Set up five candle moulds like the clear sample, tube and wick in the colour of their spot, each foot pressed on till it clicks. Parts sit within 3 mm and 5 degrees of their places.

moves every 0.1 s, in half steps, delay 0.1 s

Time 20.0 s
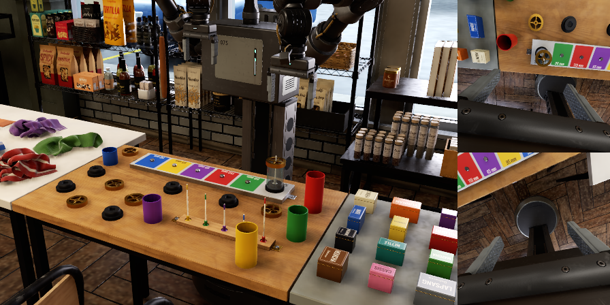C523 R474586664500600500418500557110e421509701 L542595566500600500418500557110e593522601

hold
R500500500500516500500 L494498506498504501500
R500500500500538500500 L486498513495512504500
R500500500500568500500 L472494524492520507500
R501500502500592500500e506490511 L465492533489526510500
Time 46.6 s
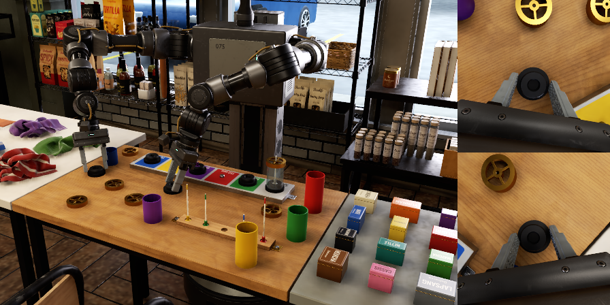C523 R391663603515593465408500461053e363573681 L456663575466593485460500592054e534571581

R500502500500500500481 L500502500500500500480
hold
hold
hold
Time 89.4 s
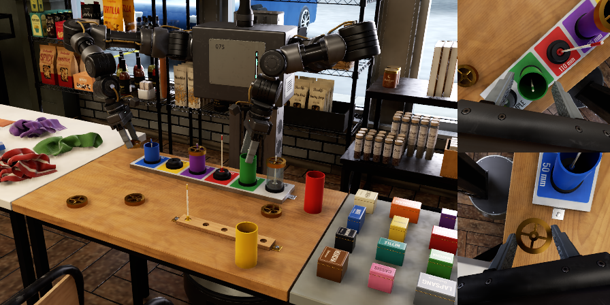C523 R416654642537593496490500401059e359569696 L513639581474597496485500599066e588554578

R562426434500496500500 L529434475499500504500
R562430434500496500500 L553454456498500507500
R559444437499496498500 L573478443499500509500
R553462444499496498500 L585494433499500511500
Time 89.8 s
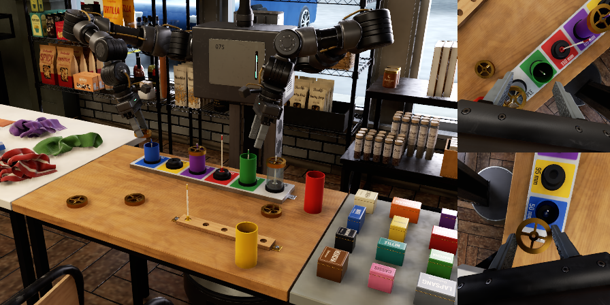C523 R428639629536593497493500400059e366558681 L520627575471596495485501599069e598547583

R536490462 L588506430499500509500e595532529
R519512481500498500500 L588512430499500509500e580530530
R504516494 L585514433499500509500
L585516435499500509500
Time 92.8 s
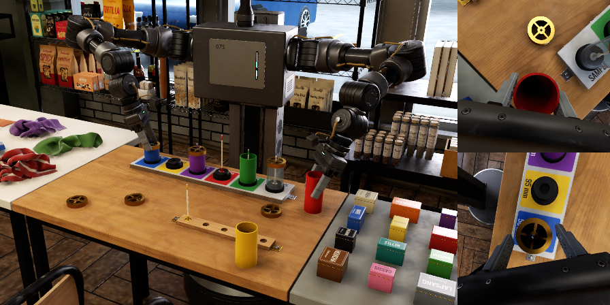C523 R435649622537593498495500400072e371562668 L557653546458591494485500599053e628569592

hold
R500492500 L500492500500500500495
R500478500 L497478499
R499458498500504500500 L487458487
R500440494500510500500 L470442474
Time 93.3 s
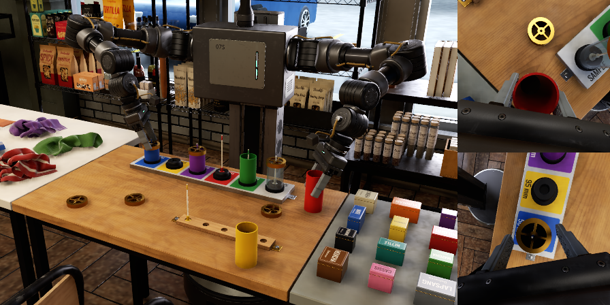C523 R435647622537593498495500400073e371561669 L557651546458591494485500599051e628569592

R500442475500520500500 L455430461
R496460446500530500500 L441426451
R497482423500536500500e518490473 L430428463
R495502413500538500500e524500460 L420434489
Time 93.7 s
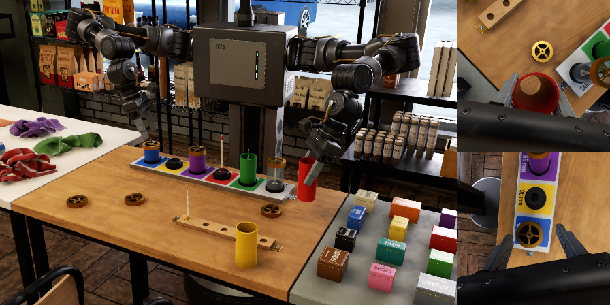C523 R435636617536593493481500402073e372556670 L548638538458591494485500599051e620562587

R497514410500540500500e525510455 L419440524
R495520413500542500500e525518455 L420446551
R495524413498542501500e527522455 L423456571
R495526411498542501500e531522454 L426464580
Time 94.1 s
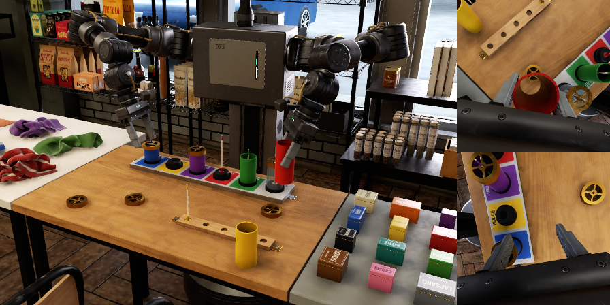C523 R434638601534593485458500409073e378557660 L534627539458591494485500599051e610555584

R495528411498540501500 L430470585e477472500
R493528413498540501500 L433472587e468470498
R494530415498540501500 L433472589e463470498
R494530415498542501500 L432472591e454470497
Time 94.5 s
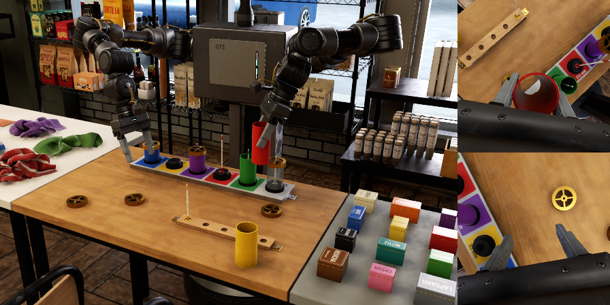C523 R433644580527593475431500427073e385562651 L517619558458591493485500599051e604549584

R494532415498542501500 L433472589e448468497
R494534415498542501500 L431472587e440466497
R495534430498534501500 L433476587e434466499
R496530451498524501500 L436480583e431468503
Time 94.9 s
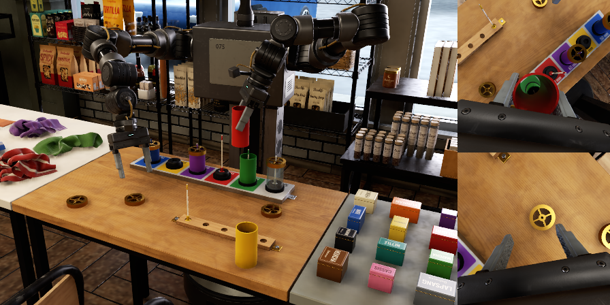C523 R432650563519593468413500450073e395568640 L503613576458591493485500599051e594542583

R495520474500512500500 L448496569e439478502
R497508491500506500500 L464518548500502500500
L481548525
L494580508
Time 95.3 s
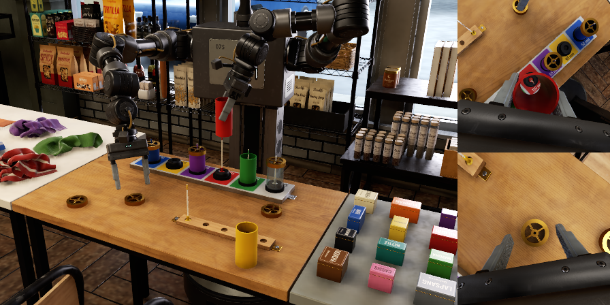C523 R431654556515593466408500460073e401572636 L492613590458591493485501599051e581538583

L500598500
L502600499
R500500500 L501582502e487556479
L501558502e492536488
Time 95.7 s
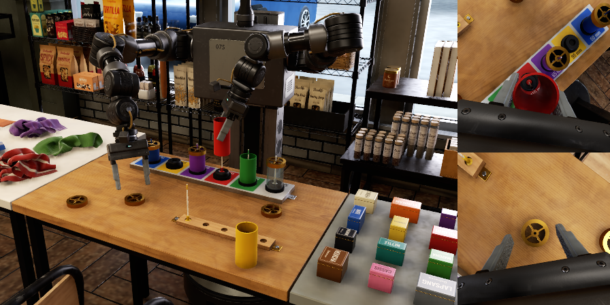C523 R431654556515593466408500461073e400572636 L491628591458591494486500599051e577550578

L500532500
hold
hold
hold
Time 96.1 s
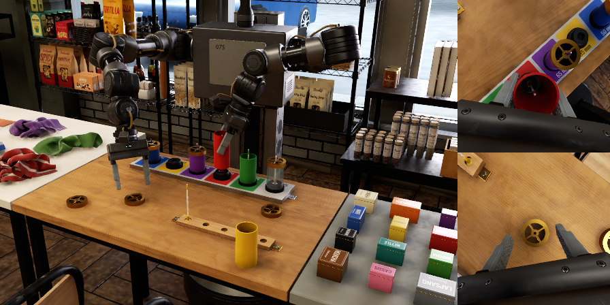C523 R431654556515593466408500461073e400572636 L491639591458591494486500599051e575556576

hold
R500518500 L503512501
R500536500 L502524499
R503548501 L502528499
R500544500 L499524498
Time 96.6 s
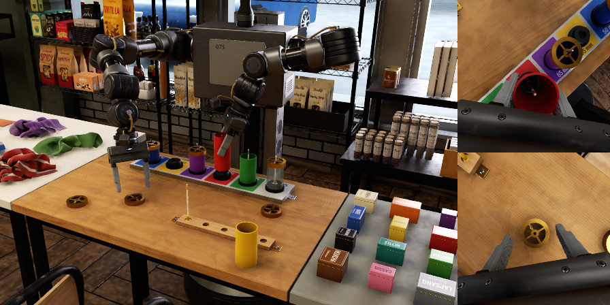C523 R431657556515593466408500461073e401574636 L492641591458591494486500599051e575558576

R501532502 L501520502
R500518500 L501516502
L501510502
R500502500
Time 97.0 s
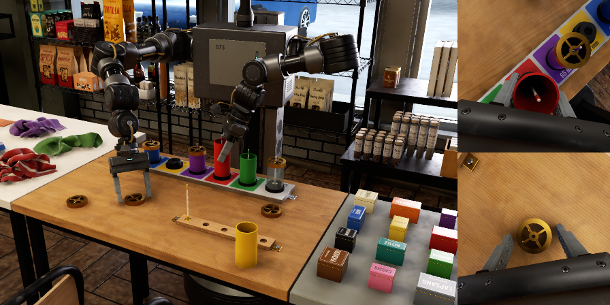C523 R431665556515593466408500461073e401579635 L492646591458591494486500599051e574561575

hold
hold
R500500500500500500479 L500502500500500500515
hold
hold
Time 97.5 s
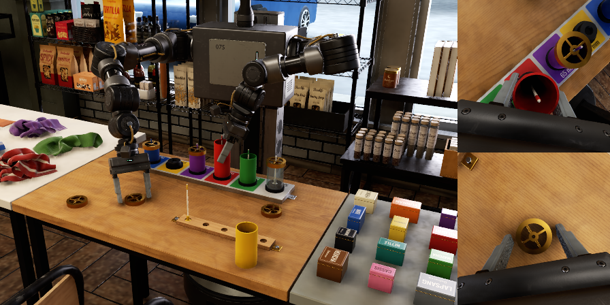C523 R431665556515593466408500461073e401579635 L492646591458591494486500599052e574562575

hold
hold
hold
R500498500498500501492 L500492500
L500478500
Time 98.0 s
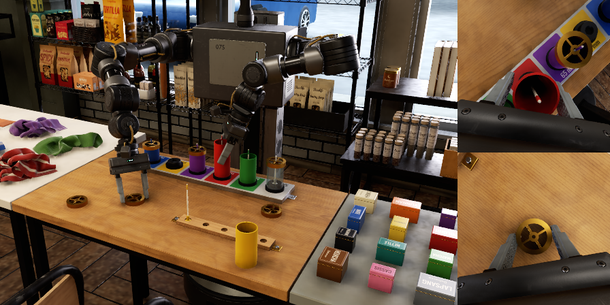C523 R431665556515593466408500461059e401579635 L492647591458591494486500599066e574562575

R501492502500498500500 L500454500
R504478505 L501428502
R519460512500496500500 L501414502e513432519
R545446525500492500500 L500414500e513434521
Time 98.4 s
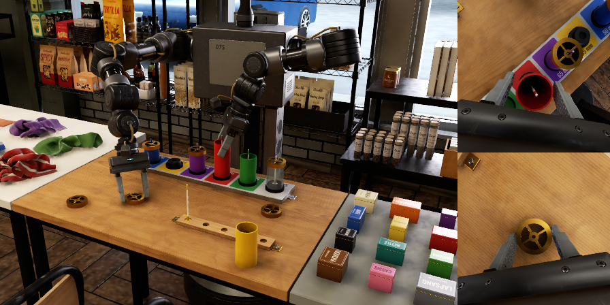C523 R431664557515593466408500460058e401578635 L492638591458591494486500599066e576556576

R568436538500488500500 L495434480500498500460e510452518
R581434544500486500500 L487464450502494499460
R588434546500486500500e511448501 L476488419502490499460
R590438547502486499500e518448498 L469502398500488500465
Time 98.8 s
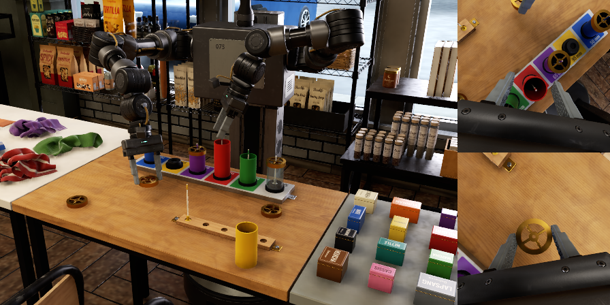C523 R441653562517593466411499454058e400570637 L491625589458591493485500599065e578546579

R591438549502486499500e522450497 L467508391498488501500
R592436551502486499500 L469510390498488501500
R592436551500486500500 L469510390500486500500
R591438549500486500500 L469514390500486500500
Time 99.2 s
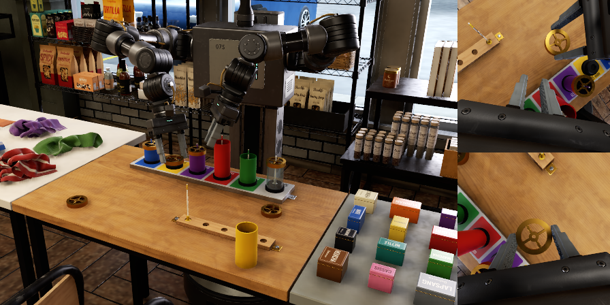C523 R462639573520593468416500445058e404560636 L484626565459591490476500597023e573550578

R591438549500484500500 L468514388498486501500
R593440550502484499500 L467516386498488501500e435518501
R591448549502486499500 L467516393498488501500
R584462547500488500500e550464491 L469520398498488501500
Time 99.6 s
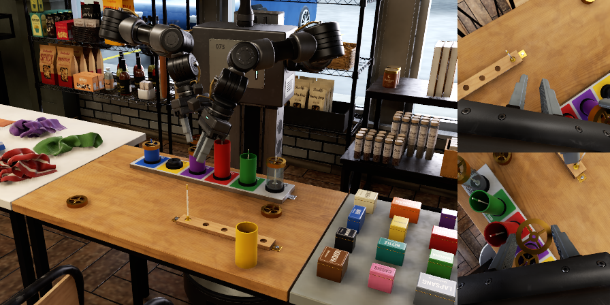C523 R480626583523593471423499437058e412551635 L478628543460591487467499594023e561554577

R566484537500490500500e540478493 L475522420498490501500
R539506520e525498492 L484520446497494499500
R518516509e508510493 L490516472497496499500
R505510502e501508496
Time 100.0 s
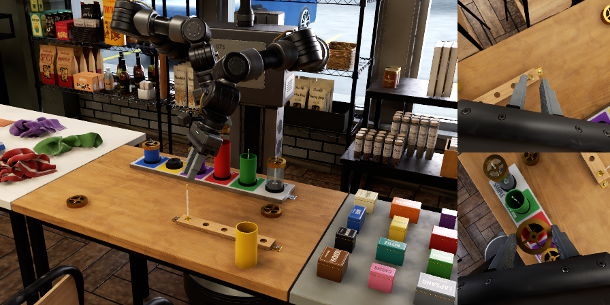C523 R493622591525593472427499432058e421546633 L473632527461591485462499592023e547560579

Re497502499
hold
hold
R500514500500506500500 L497498503
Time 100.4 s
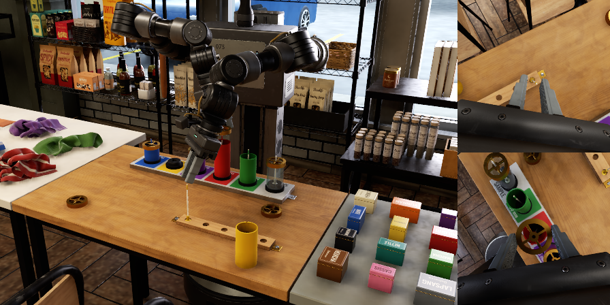C523 R495623591525593472427499432058e421547632 L472633525461591483461500592023e545561579

R502530499499510498500 L494496506
R502538499499510498500 L494494508
R502534499500504500500 L494494508
R500528500
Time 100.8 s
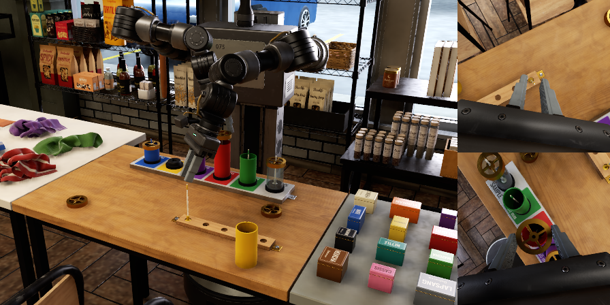C523 R495628591525592471424500435058e421551631 L472633526461591483460500592023e545560579

R500520500
R498514501
R500510500
hold
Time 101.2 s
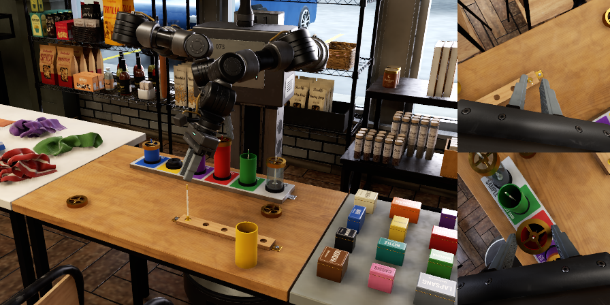C523 R495633591524593471424500435058e422554629 L471632526461591483460500592023e545560579

hold
hold
R500502500500500500515
hold
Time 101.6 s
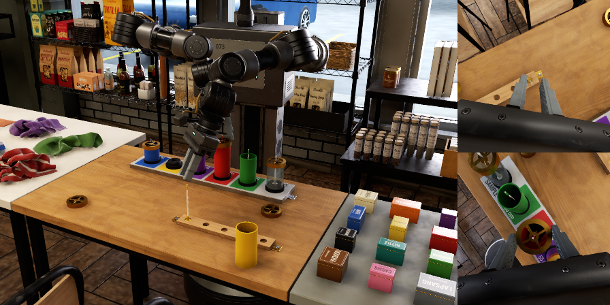C523 R495633591524593471424500435058e422555629 L471632526461591483460500592023e545560579

hold
R501500502 L500498500
R501492502 L500508500
R501478502 L500526500
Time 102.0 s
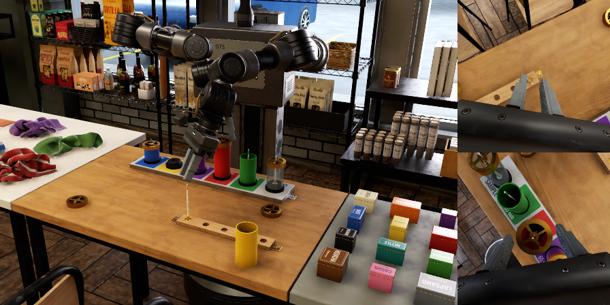C523 R495634591524593471424500435073e422555629 L471632526461591483460500592023e545560579

R496464501e498468511 L500542500
R490452501 L500546500
R468452507 L500540500
R438460515500502500500 L498526501
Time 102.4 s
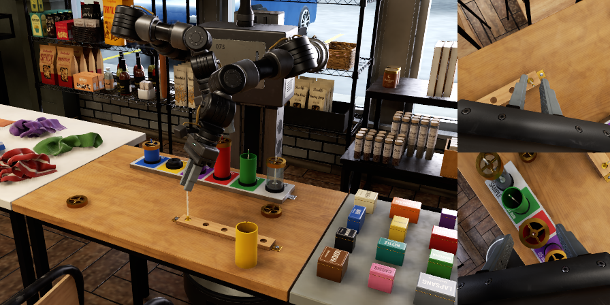C523 R494626591524593471424500435073e421549631 L471641526461591484461500592023e545565578

R410470521 L498514501501498502478
R397476525502502499500
R388480526502504499500e407492562 L500500500500500500500
R390482525e412492569
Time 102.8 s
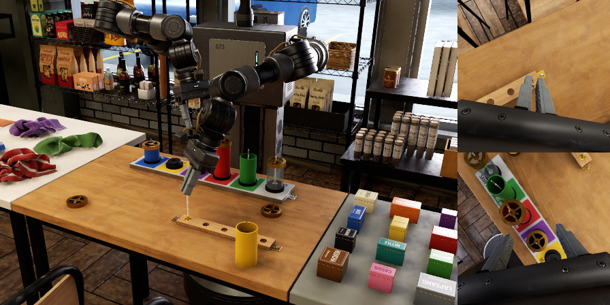C523 R475620595524593471423500437073e406546640 L471643526461590483460499592003e546567578

R388482526
R391482527500502500500
R390482525 L500492500
R390482525501504502500 L501482502
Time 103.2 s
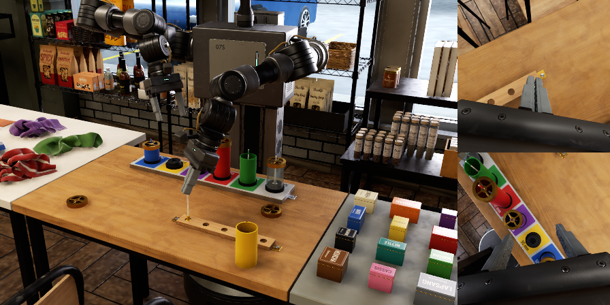C523 R455617600524592470422500438073e388546654 L471643526461591483460500592001e545567578

R390482525e441502580 L497472516
R388482526e446502582 L491470541500504500500
R391482527500502500500e450506583 L486472570500508500500
R388482526500504500500e457508578 L481476591500508500500
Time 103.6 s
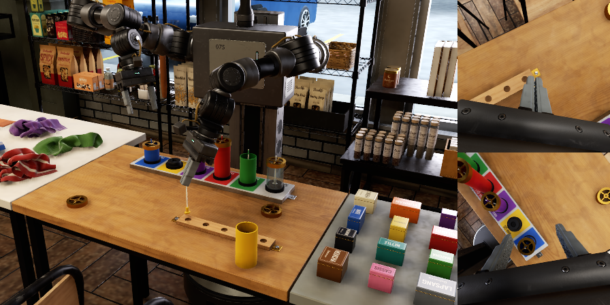C523 R429613606523593470421500439073e375547671 L470638531461591484462500592002e547564578

R395484526 L478482603500508500500
R400484522 L478486607500510500500e510476503
R417488518501502502500 L478488609500510500500e504476505
R441490514 L476488610502510499500e494482506
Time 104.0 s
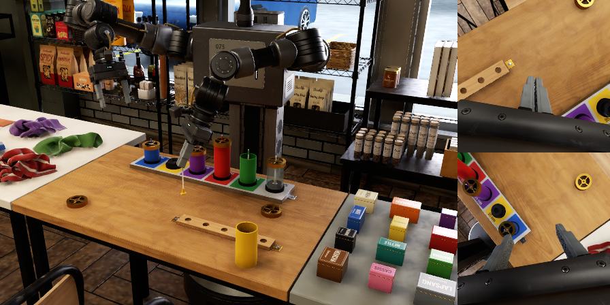C523 R408609611523592470420500440073e367549686 L465634552460590486468500595001e552558578

R468494507e496492520 L476488610502510499500e488482508
R488498502 L478490609502510499500e482482510
L478488607500510500500e477482512
L478488607500510500500e469482515
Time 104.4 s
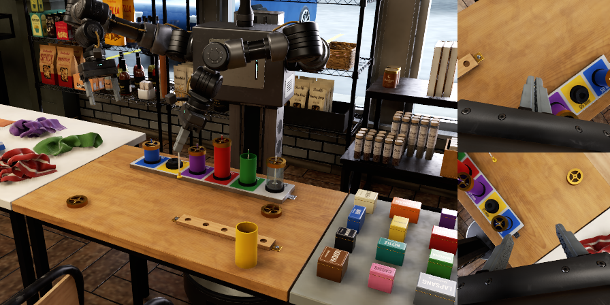C523 R402608612522593470419500441073e366549691 L460632575459591489474500597002e549554579

L476490610500510500500e463484517
L476492610502510499500e458484519
L479494605502510499500e455486522
L480496596500508500500
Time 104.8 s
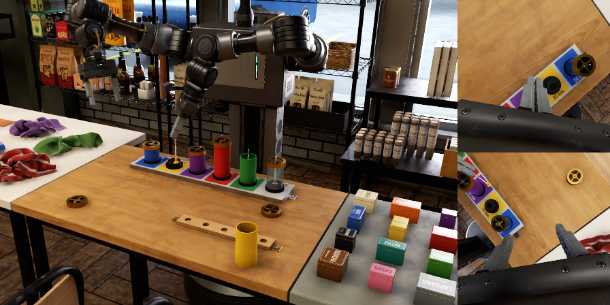C523 R402608612522593470419500441073e366549691 L456630597458591492481500598002e542551583

L484502577500508500500
L489508553
L495510527
L499506511
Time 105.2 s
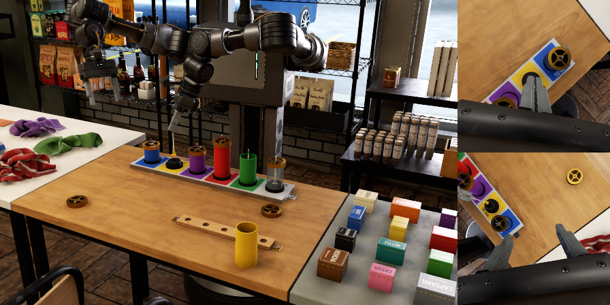C523 R402608612522593470419500441073e366549691 L452631611458591493485500599002e533550587

hold
hold
hold
L498510501
L498520501
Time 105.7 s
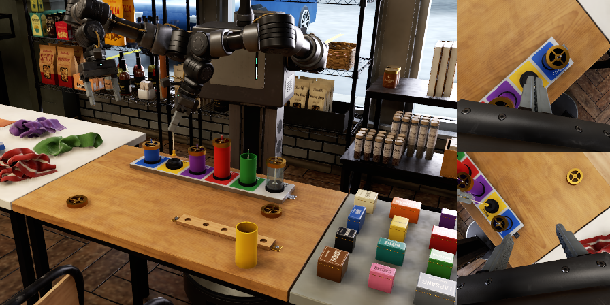C523 R402608612522593470419500441073e366549691 L452631612458591494485500599002e532550587

L500524500
L499520498
L500516500
L500512500
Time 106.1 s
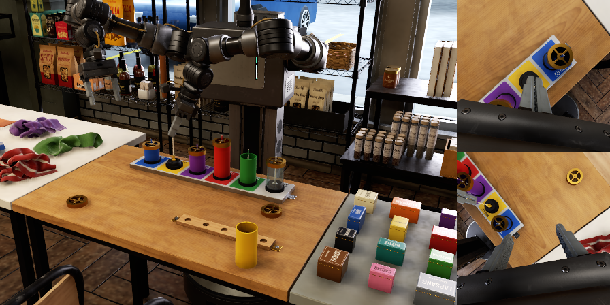C523 R402608612522593470419500441073e366549691 L452636612458591494485500599002e531553587

hold
hold
hold
hold
L500500500501500502517
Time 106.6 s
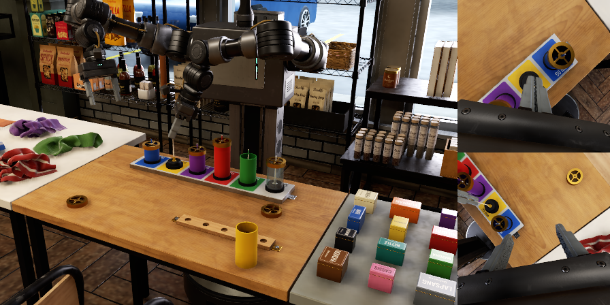C523 R402608612522593470419500441073e366549691 L452637612458591494485500599002e531554586

hold
hold
hold
hold
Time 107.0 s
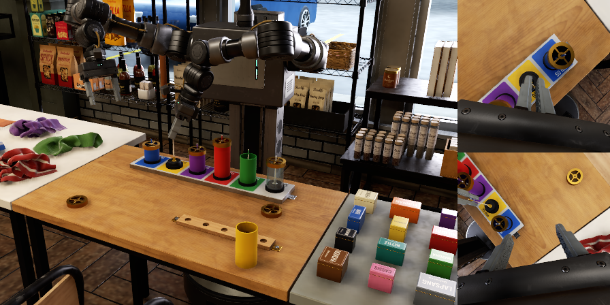C523 R402608612522593470419500441073e366549691 L452637612458590494485500599008e531555586

hold
R502500499500502500500 L502496499
R499506490499506498500 L500486500
R496516476499510498500 L500474500
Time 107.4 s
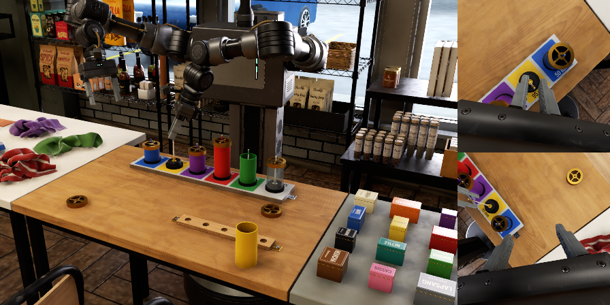C523 R402608612522593470419500441073e366549691 L452637612458590494485499599019e532555586

R491532456500520500500 L502460493e511466507
R489546436500530500500 L509454482498496501540
R487554424500536500500 L519466456499492503540
R483556421500538500500 L530484428500488506540
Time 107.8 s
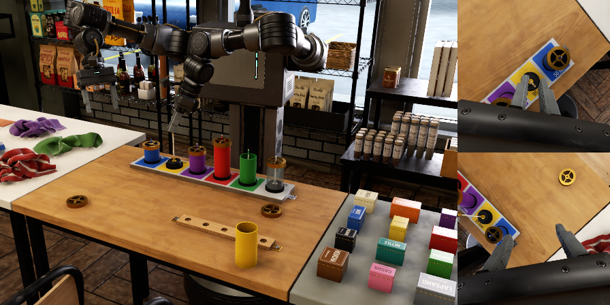C523 R400614604518593467412500453073e367551684 L453629610458590493484500599024e534549587

R484558417500538500500e525520432 L539496404500484506530
R485558419501538502500 L542502395498482507500
R485556419499538503500 L543504392498482507500
R483556421498540501500 L544506394497482510500e572522475
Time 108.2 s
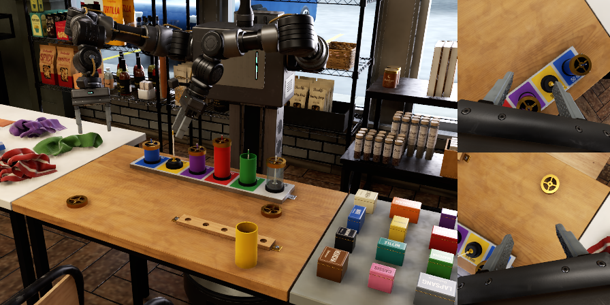C523 R397626587509593464403501477073e372556670 L460628593455588488474500597068e547550581

R483558421498540501500 L542506395496482508500e569518480
R482558422500540500500 L544508394496482508500e564518484
R483558421500538500500 L544508394496482508500
R483560421498538501500 L545506391496480508500
